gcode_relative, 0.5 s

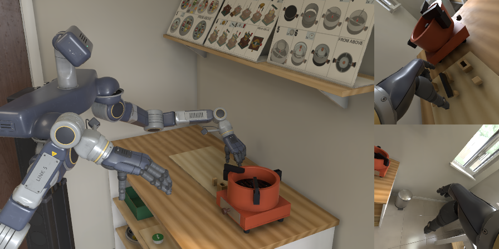R 395 -375 427, 22 10 -97, 95 18 24, 96, tips 15 -12 123, 21 106 124, 4 106 125, -13 107 122, -28 104 102. L 565 437 104, 12 5 -99, -61 79 -3, 71, tips 15 12 123, 16 -105 124, 6 -44 74, -10 -40 66, -21 -39 60. Base. Camera 658 -1204 929, -17 92 -36, 98 18 -1

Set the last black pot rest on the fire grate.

T2 G91 G1 X0.1 Y0.3 Z-33.4 A0.0 B0.0 C0.0 S71.2
